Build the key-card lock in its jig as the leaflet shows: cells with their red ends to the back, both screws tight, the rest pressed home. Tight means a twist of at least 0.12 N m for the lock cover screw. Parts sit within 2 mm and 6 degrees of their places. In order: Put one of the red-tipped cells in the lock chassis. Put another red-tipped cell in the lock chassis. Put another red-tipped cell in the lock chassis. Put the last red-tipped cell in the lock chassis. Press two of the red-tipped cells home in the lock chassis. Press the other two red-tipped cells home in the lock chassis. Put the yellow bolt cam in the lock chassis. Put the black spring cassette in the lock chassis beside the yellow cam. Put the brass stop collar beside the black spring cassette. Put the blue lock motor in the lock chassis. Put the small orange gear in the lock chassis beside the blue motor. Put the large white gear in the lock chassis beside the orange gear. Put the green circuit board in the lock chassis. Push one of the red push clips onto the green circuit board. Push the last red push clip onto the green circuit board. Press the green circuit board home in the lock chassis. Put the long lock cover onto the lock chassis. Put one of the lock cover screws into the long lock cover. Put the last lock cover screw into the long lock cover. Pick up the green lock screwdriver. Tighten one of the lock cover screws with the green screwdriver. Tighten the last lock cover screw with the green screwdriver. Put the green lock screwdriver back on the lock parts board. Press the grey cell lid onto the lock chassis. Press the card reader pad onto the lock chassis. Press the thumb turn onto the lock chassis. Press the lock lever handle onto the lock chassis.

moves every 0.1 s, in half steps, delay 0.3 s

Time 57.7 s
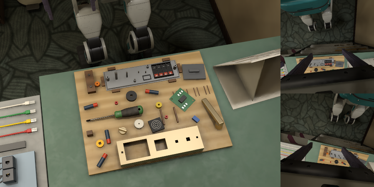C563 R453715431500600500596500529128e381660449 L521712458500600500596500529128e586661492

hold
B504500499
B515500496
B529500493
B543500490
B553499488
B558499486
B559499485
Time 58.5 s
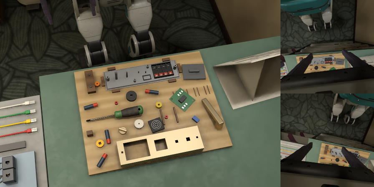C563 R454714418500600500596500527128e382660440 L523711443500600500596500527128e588661479

B557499486
B551499488
B540500490
B527500493
B513500497
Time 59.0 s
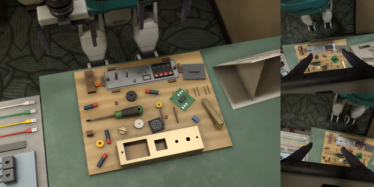C563 R456715391500600500598500522128e386660415 L526712413500600500597500522128e593661443

hold
hold
hold
hold
hold
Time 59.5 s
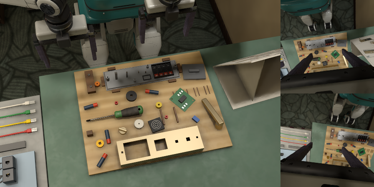C563 R456715385500600500598500521128e386660409 L527711406500600500598500521128e594661434

hold
hold
L499500498
L496502495499500503500
L492506488496500506500
L487508479490500509500
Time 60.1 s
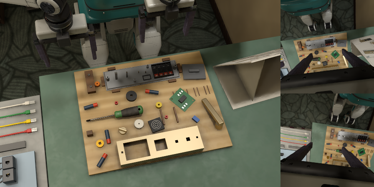C563 R456715385500600500598500521128e386660409 L527711406500600500598500521128e594661435

L482510470488500515500
L479510461487500517500
L476510451482502521500
L471508444478502524500
L471506438475502525500
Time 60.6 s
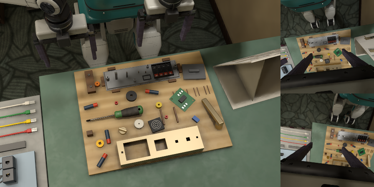C563 R456715385500600500598500521128e386660409 L523713400491599493597510521128e596665435

L471500432469502527500
L472492427466502530500
L474484422461502530500e528548514
L480474420457502529500e526554515
L486464420453504530500
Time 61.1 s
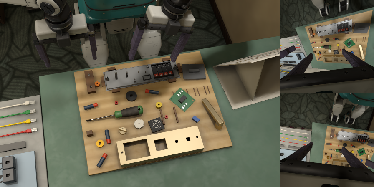C563 R456715385500600500598500521128e386660409 L516715384469590470592536513128e602674437

L494454424448506528500
L505446427441506519500
L516444434436506511500
L526446443432508499500
L529452455430508485500e523524532
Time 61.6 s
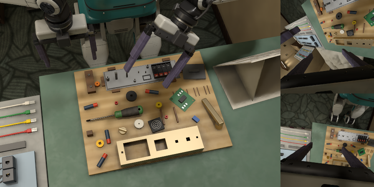C563 R456715385500600500598500521128e386660409 L512705362447559439580559488128e610688443

L527460468432508474500e520508529
L519468481434512467500e517504526
L511478494434514461500e514502523
L503486508435516456500e514506523
L487484523434522452500e511506520
